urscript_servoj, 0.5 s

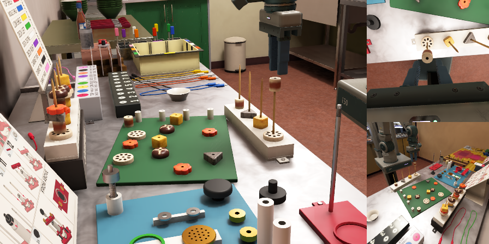R joints -23 6 -9 127 2 48 6, 408 90 201, -1 0 -100, 12 -99 0, 32. Torso joints 489. Base. Camera 690 975 422, -7 -93 -35, -99 10 -5
servoj([-0.4080, 0.1047, -0.1641, 2.2099, 0.0270, 0.8338, 0.1084])
rq_move(181)
set_torso([0.489])
set_base([0.000, 0.000, 0.0000])

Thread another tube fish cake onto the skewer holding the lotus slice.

servoj([-0.4069, 0.1160, -0.1630, 2.2171, 0.0296, 0.8155, 0.1063])
rq_move(225)
set_base([0.000, 0.000, -0.0001])
